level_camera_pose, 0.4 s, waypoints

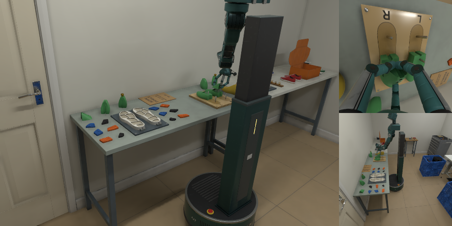R 432 672 2005, -24 94 -26, -95 -28 -12, 37, tips 0 -7 152, 5 3 151, -59 34 152. Base. Camera 776, 1 42 91, 100 -3 0
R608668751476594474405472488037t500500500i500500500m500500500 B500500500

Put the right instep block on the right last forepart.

R608671751476594475405473488023t500514492i484491488m523486501
